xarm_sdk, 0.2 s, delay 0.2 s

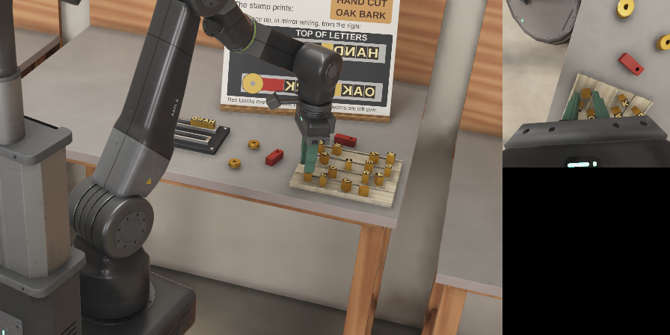R 510 -183 900, 0 0 -100, 77 63 0, 24. Camera -920 -749 1800, 77 38 -52, 48 -88 7
arm.set_servo_cartesian([510.0, -182.5, 900.1, -179.8, 0.1, 129.3])
arm.set_gripper_position(187)

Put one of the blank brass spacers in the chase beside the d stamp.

arm.set_servo_cartesian([510.1, -182.5, 884.7, -179.8, 0.1, 131.3])
